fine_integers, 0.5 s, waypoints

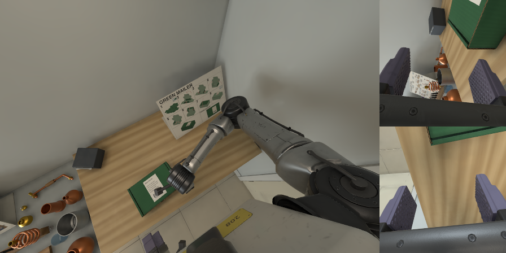R 229 -7 981, 1 0 -100, 100 10 1, 80. L 101 220 945, 96 9 -25, -25 -2 -97, 80. Base. Head -31 69. Camera 208 -29 1655, 31 -19 -93, -52 -85 0
22885,-694,98078,21086,23283,110,8010,10057,22027,94535,-14479,13131,-10141,7973,0,0,0,-5481,12012

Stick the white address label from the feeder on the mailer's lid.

22848,-1140,98278,21074,23267,12,8010,10075,22166,94573,-14491,13135,-10164,7973,11,-11,-3,-5478,12011
